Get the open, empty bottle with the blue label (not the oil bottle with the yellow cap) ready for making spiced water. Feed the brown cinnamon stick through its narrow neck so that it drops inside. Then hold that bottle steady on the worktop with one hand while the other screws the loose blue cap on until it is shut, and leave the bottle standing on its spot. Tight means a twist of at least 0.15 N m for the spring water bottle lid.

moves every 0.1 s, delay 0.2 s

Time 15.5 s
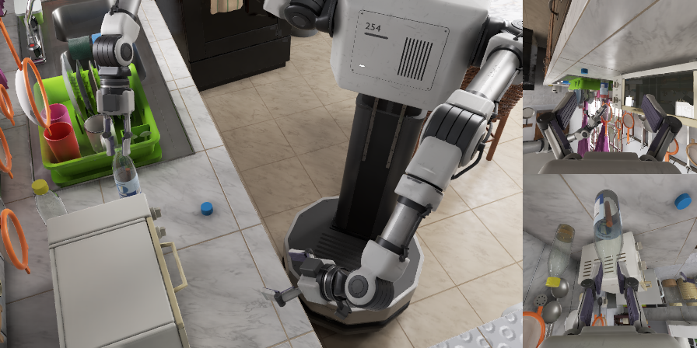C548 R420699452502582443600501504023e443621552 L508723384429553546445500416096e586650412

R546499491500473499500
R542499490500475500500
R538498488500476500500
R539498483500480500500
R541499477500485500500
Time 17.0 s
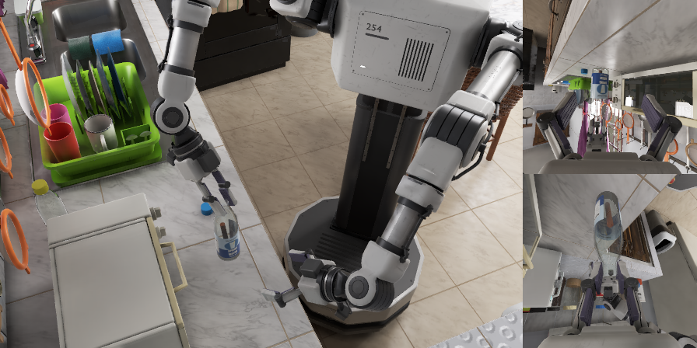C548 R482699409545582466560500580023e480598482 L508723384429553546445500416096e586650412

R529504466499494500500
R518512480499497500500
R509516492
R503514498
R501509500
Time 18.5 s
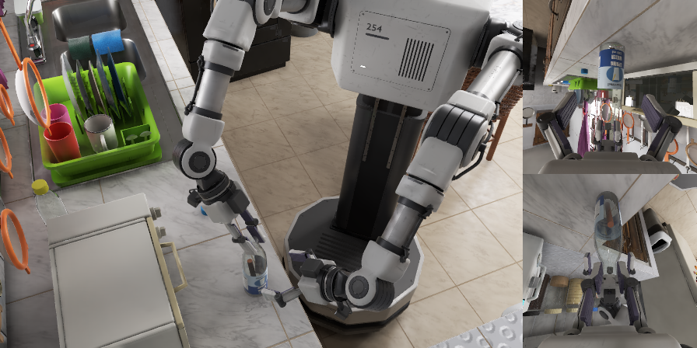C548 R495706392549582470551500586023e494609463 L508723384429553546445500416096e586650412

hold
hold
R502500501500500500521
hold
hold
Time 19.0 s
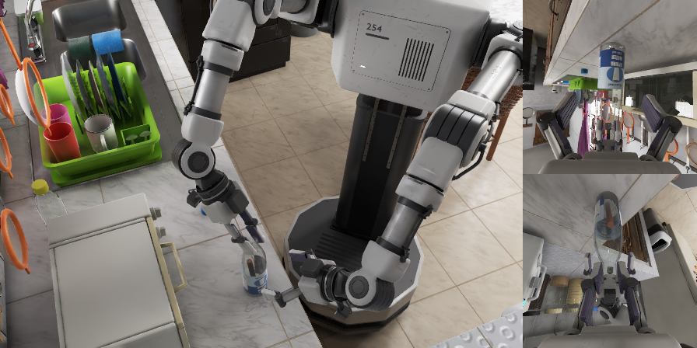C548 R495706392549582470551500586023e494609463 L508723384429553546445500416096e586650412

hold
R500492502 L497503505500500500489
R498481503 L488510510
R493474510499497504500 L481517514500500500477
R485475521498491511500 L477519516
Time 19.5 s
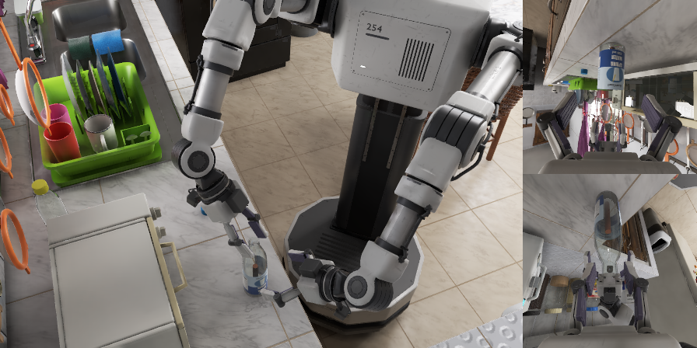C548 R495704392550582470551500586044e494609464 L507724384429553546445500416093e586650412

R477483534498482519500 L479517515
R471496546498475524500 L484513514499499500497
R468508552499469526503 L490508509499499500483
R469515553500465526500 L497503505
R471522552502462524500 L500500502500500500483
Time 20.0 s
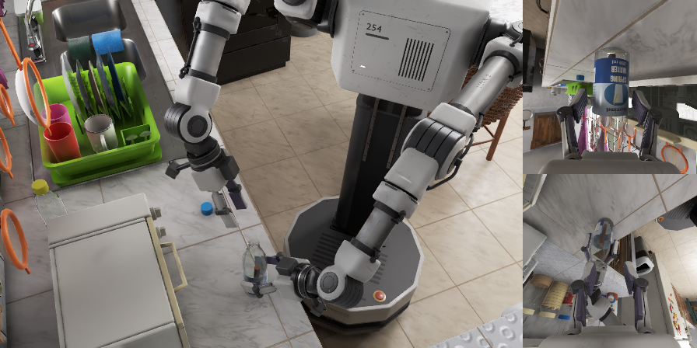C548 R484697407533592478525514596044e493597473 L496732391429553546445500416067e581663417

R474529549503460521500
R478536545504459518500
R481543541505458515500
R484548539505458512503 L503499502500500501491
R487550536504458508500 L503500502
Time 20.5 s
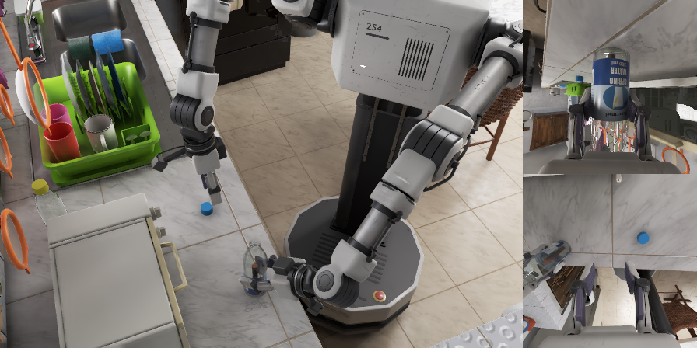C548 R471711431508599493456510589047e486594481 L495733391429554546445500416049e581665417

R490544531502464505500
R493535524501471502500
R497522515500482501500 L502500502500500500500
R500510507
hold
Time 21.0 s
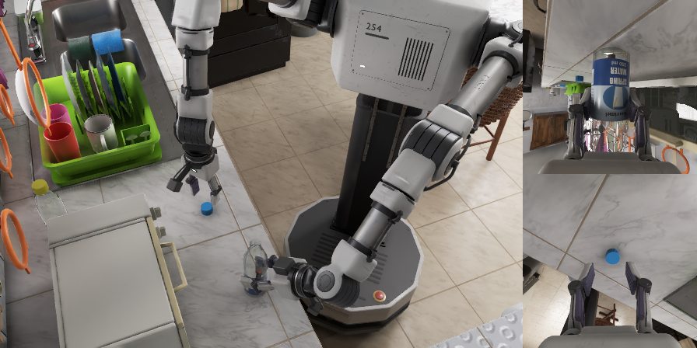C548 R465732445501600499413501548050e475605479 L495733391429553546445500416049e581665417

hold
R501508501501500501497
R501517502501500501496
R501523502
R501521501500500500500
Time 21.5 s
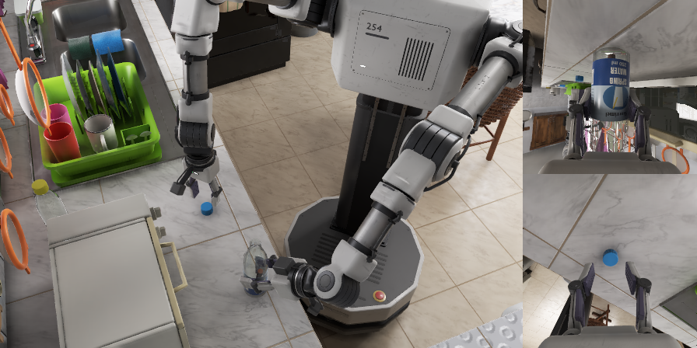C548 R465736446500600500411500545046e474608478 L495733391429553546445500416049e581665417

R501518501
R501515501
R501509502
hold
hold
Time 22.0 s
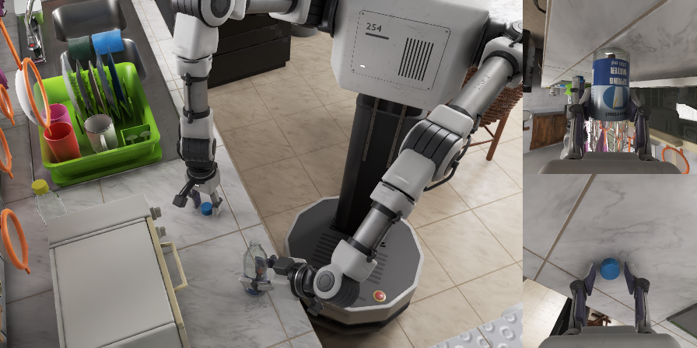C548 R464746447500600500411500545046e473616473 L495733391429553546445500416049e581665417

R502498501500500500474
hold
R501499501
hold
hold
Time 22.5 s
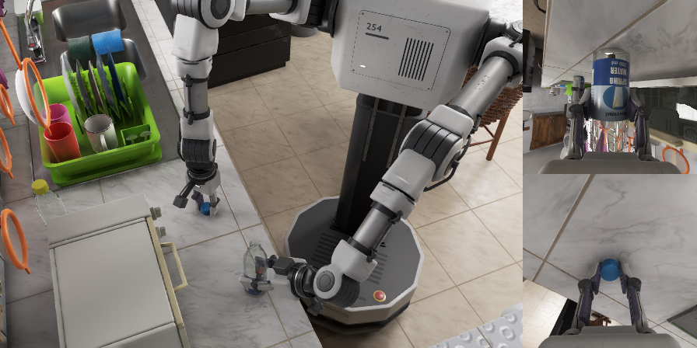C548 R465746447500600500411500545029e473617473 L495733391429553546445500416049e581665417

hold
R502486498500501501500
R504470494500502501500
R507453484500505502500 L503500502
R511445474500508502500
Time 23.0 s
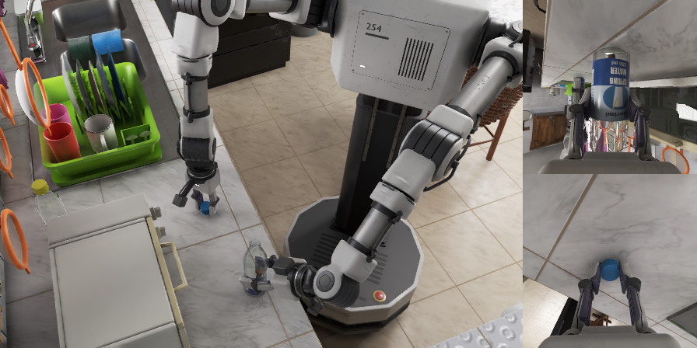C548 R465743446499600500411499546028e473616473 L495733391429553546445500416049e581665417

R513440465499510501500
R516442460498511500500
R518447454496511498500
R521453450495510496500
R523458446494509493500
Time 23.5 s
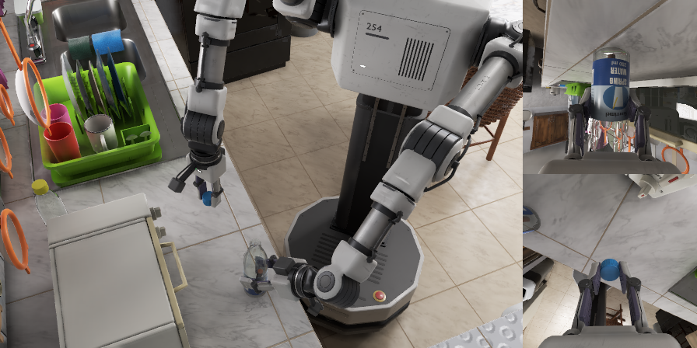C548 R470715430497600499419498559028e488598475 L495733391429553546445500416049e581665417

R527462443492508491500
R533472444492507488500
R538483448494506485500
R537495459496504485500
R530503471497502488500
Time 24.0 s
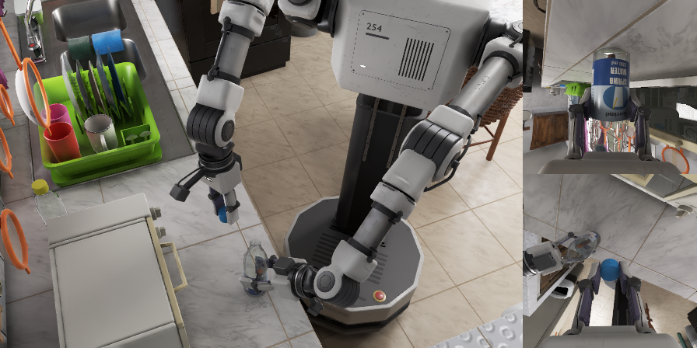C548 R483697403509599489430515569028e503596469 L495733391429553546445500416049e581665417

R518504486498500493500
hold
hold
hold
hold
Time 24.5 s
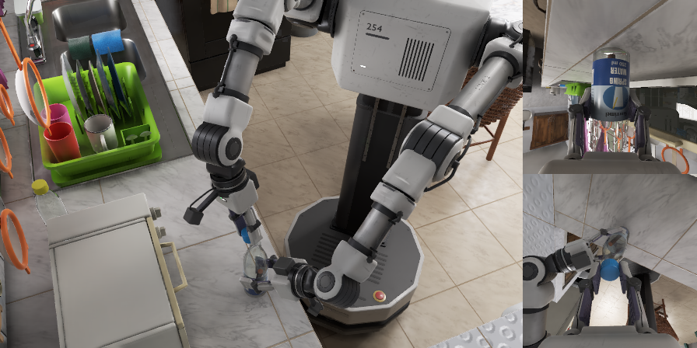C548 R493698393523596485434526570028e506602463 L495733391429553546445500416049e581665417

hold
R501500500
hold
hold
hold
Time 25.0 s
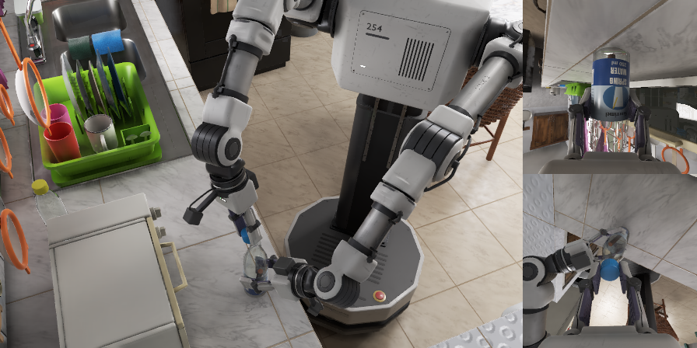C548 R493698393523596485434526570028e506602463 L495733391429553546445500416049e581665417

R504505499
R507509498
R509507497
R508502497500501500500
R506499497501501501500
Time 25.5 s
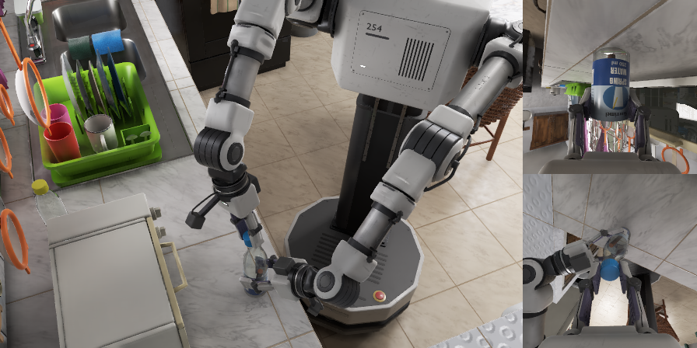C548 R494700392523596485434526570028e507604462 L495733391429553546445500416049e581665417

R504500499502500503500
R504501499504500508500
R504502499507500512500
R504503499509500514500
R503504499509500514500
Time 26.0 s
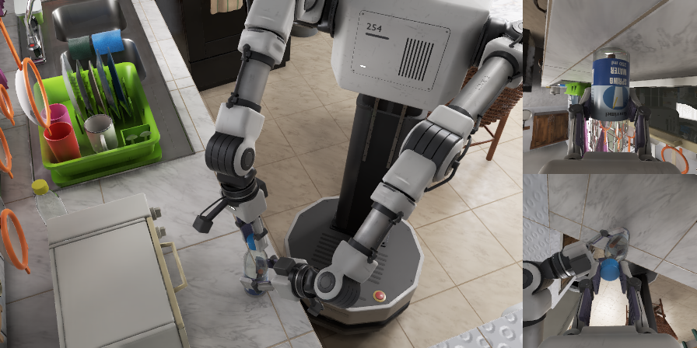C548 R496701391515598490433518572028e510605460 L496733391429553546445500416049e581665417

R502503500506500510500
hold
hold
hold
hold
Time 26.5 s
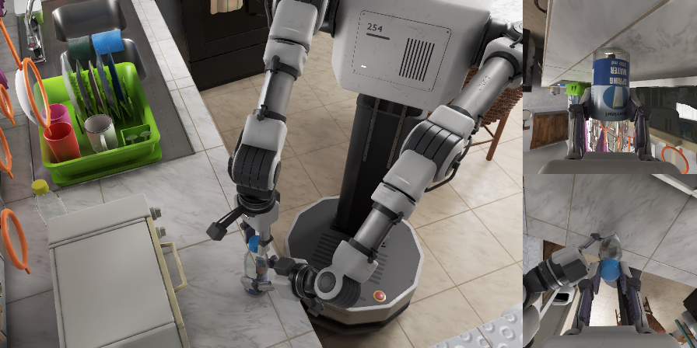C548 R497702390499600500431499573028e518609456 L496733391429553546445500416049e581665417

R501502501
R501504501
R501505501
R501504501500503500500
R501503501500522500500
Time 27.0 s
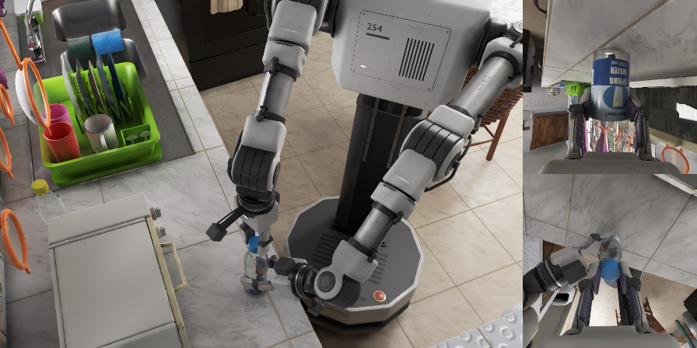C548 R497704390500600500431500573028e518609456 L496733391429553546445500416049e581665417

R501503501499542500500
R501503501499554500500
R501503501500558500500
R501503500500558500500
R501503501500558500500
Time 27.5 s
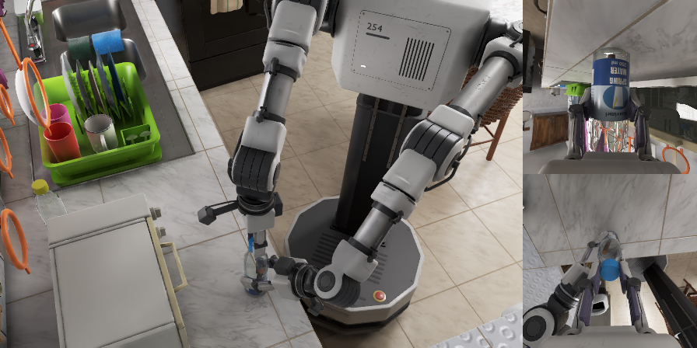C548 R497704390500600500481500598028e518609456 L496733391429554546445500416049e581665417

R501503501500557500500
R501503501500557500500
R501503501500558500500
R501503501500557500500
R501502501500557500500
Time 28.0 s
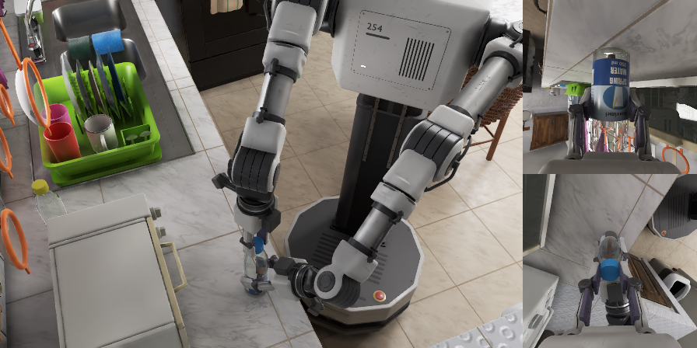C548 R497704390500600500572500570028e518609456 L496733391429553546445500416049e581665417

R501502501500558500500
R501502501500557500500
R501502501500557500500
R501502501500557500500
R501502501500558500500
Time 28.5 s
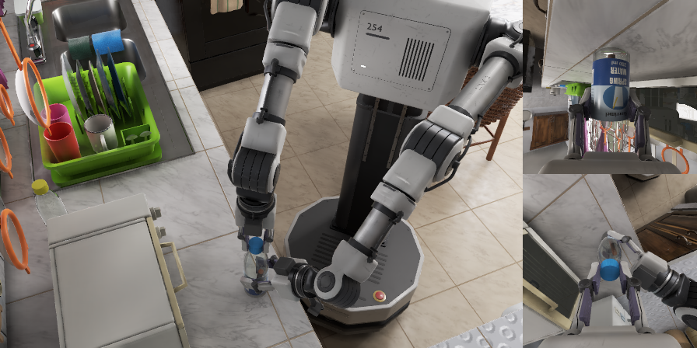C548 R497704390499600500598501479028e518610456 L496733391429553546445500416049e581665417

R501502501499558500500
R501502501499558500500
R501502501499558499500
R501502501500558499500
R501502501500558500500
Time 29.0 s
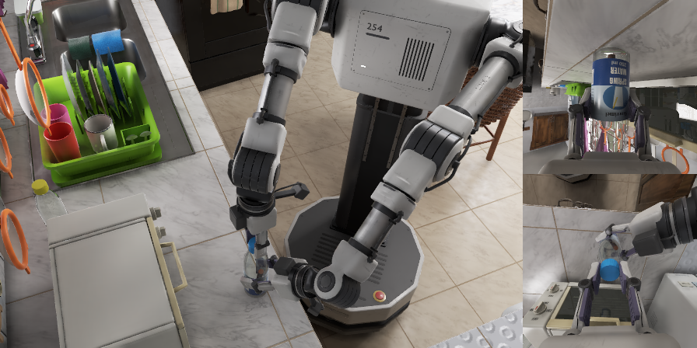C548 R497704390499600500536501407028e518610456 L496733391429553546445500416049e581665417

R502502501499557500500
R502502501499557500500
R501502501499558500500
R501502501499558499500
R501502501499555499500
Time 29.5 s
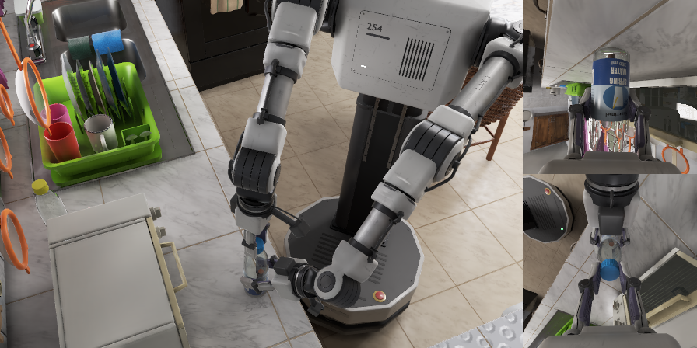C548 R497704390499600501443500418028e518610456 L496733391429553546445500416049e581665417

R501502500500538500500
hold
R501501501
hold
hold
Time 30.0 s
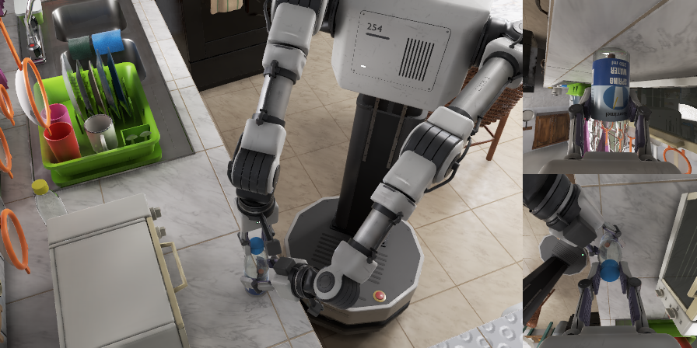C548 R497705390500600501406500465029e518610456 L496733391430553547444500417049e581666417

R500501501500502500521
hold
hold
hold
R501499501500490500500
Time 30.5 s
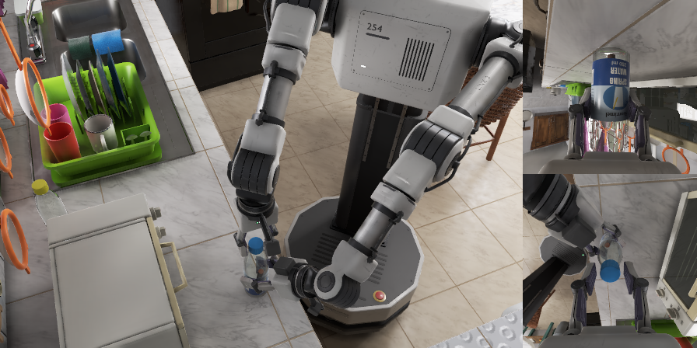C548 R497705390500600501406500466050e517610456 L496733391429553546445500416049e581665417

R501499501500469500500
R501499501500452500500
R501500501500445500500
R501500501500445500500
R501499501500445499500
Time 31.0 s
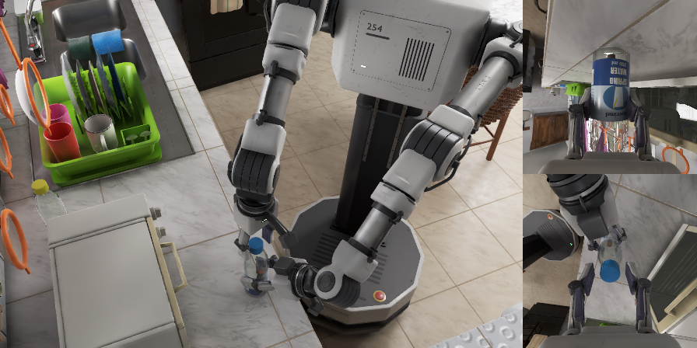C548 R497705390500600501431500428050e518610456 L496733391429553546445500416049e581665417

R501499501500445499500
R500499501500445500500
R500500501500446500500
R501499501500445500500
R501500501500445500500
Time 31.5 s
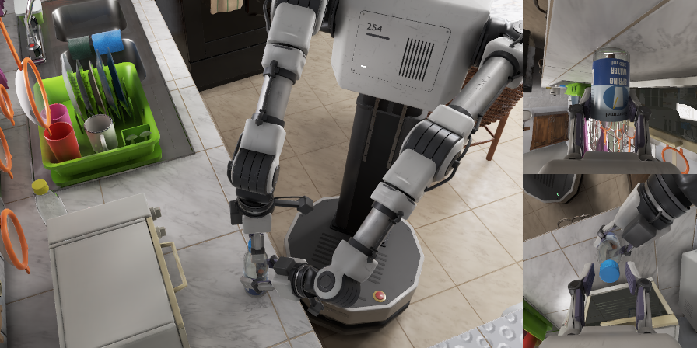C548 R497705390500600500519500402050e517610456 L496733391429553546445500416049e581665417

R501499501500445500500
R501500501501445500500
R501499501500445500500
R501499501497448497500
R501498501491453491500
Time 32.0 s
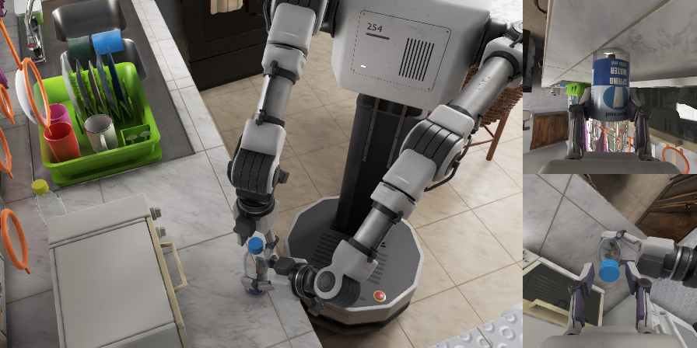C548 R497705390500600501591500459050e517610456 L496733391429553546445500416049e581665417

R500499501487458486500
R500499501483459485500
R500499501480459486500
R501498501478461488500
R501498501475462490500
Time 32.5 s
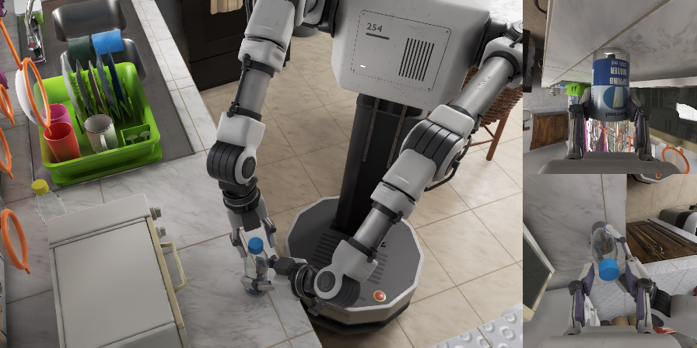C548 R497705390519598489594485530050e510608458 L496733391429553546445500416049e581665417

R501499500472463491500
R501499501477471493470 L502500502500500500521
R501499501487484497500
hold
hold
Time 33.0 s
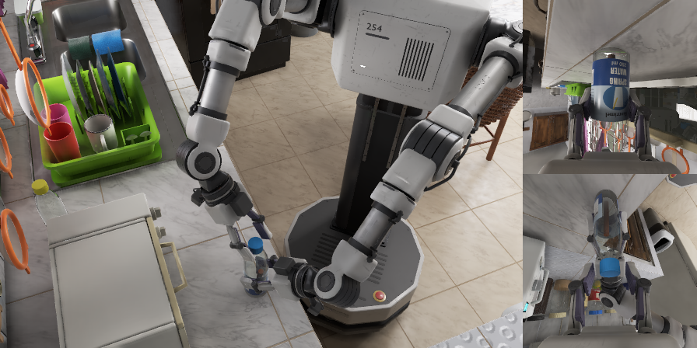C548 R496705390549583471553498585044e496609462 L496733391429554546445500416055e581665417

hold
hold
L507493499500500501513
L516485493
R501493501 L528474487500500500526
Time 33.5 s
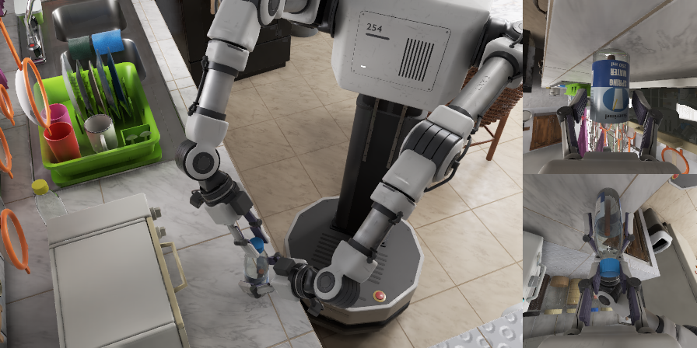C548 R497705390549582471552500586029e496609463 L496733391429553546445500416070e581665417

R500482503 L536465484
R492478513500502500500 L542455485
R480484530500505500500 L545448489
R468492543500508500500 L542449494
R463496549500508500500 L533459496
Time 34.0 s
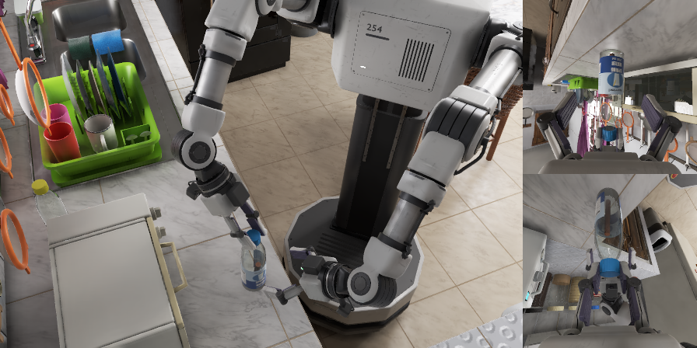C548 R495700392548582470553500585029e495605465 L508721384429553546446500416096e586646413

R461499551500509500500 L521473498
R461500549501509500500 L510488499
R461500548501509501500
R462499549501508501500
R463499548501508501500 L501499502
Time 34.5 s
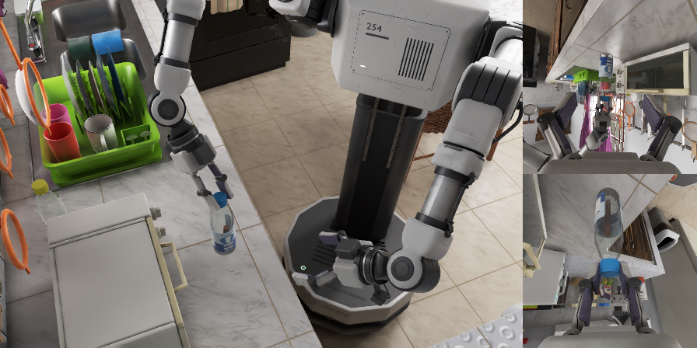C548 R475698417544581462566500575029e476597486 L522703381429553546446500416096e593627412

R463499546501508500500
R463499541501508501500
R461499536501508501500
R461499529501511501500
R461499523501517501500
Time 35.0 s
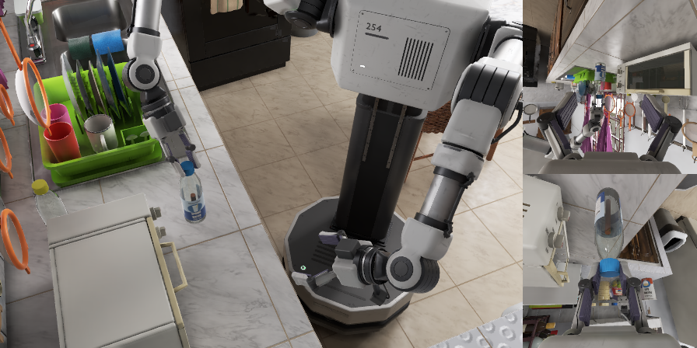C548 R456698439538581456576500565029e455601518 L522703382429553546445500416096e593628412

R463499519501522501500
R463498516501524501500
R459498514501526501500
R453498512501529501500
R447499511500533500500 L502499500
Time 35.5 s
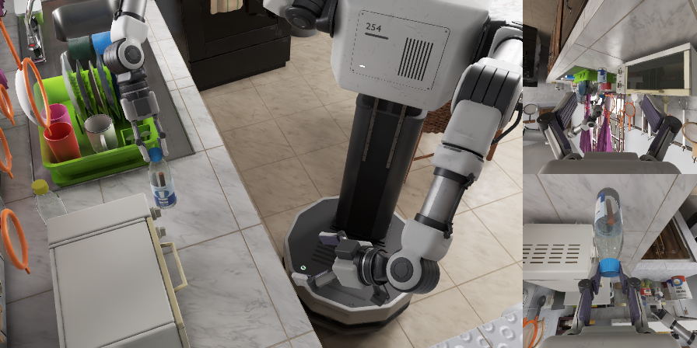C548 R439698449524582448591500542029e446613542 L522704381429553546445500416096e594628412

R441498511500536501500
R443498510500536501500
R450497509500536501500
R462498506501534501500
R471498505501532501500
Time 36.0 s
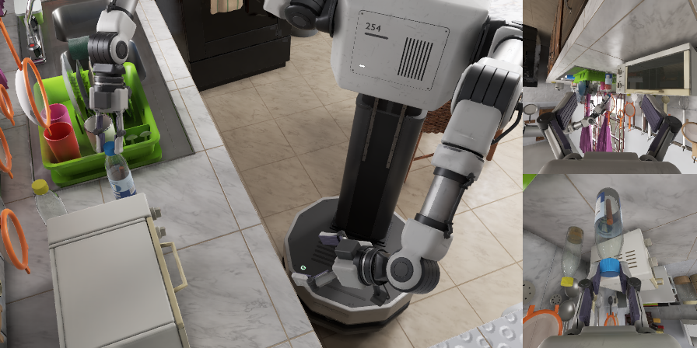C548 R410698454491582443599499483029e443621552 L522703381429553546445500416096e594628412

R476498504500532501500
R477497504500533501500
R474497505500538501500
R469498505501544501500
R468498505501547501500
